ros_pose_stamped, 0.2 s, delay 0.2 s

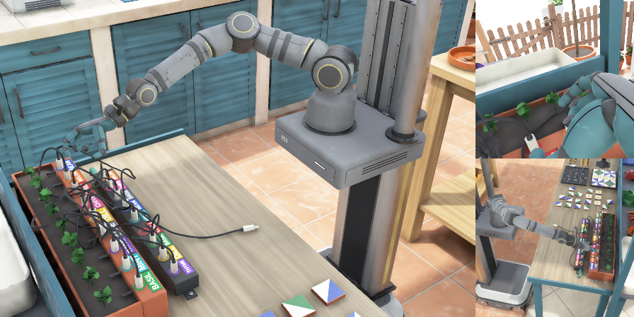R 712 -123 153, 52 63 -58, 77 -64 0, 37, tips 12 6 95, 12 76 96, 5 36 62. Base. Camera 955 982 841, -44 -72 -54, -85 52 0
pose: {position: {x: 0.7118, y: -0.1233, z: 0.1526}, orientation: {x: -0.804, y: -0.376, z: -0.416, w: 0.197}}
gripper: {position: 0.0375}
thumb: {thumb_x: 0.0125, thumb_y: 0.0061, thumb_z: 0.0950}
index: {index_x: 0.0120, index_y: 0.0760, index_z: 0.0964}
middle: {middle_x: 0.0050, middle_y: 0.0362, middle_z: 0.0618}
base: {forward: 0.0000, left: 0.0000, turn_left: 0.000}

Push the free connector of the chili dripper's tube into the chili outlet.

pose: {position: {x: 0.6504, y: -0.0898, z: 0.1846}, orientation: {x: -0.731, y: -0.517, z: -0.372, w: 0.247}}
gripper: {position: 0.0388}
thumb: {thumb_x: 0.0127, thumb_y: 0.0039, thumb_z: 0.0965}
index: {index_x: 0.0123, index_y: 0.0744, index_z: 0.0972}
middle: {middle_x: 0.0050, middle_y: 0.0362, middle_z: 0.0620}
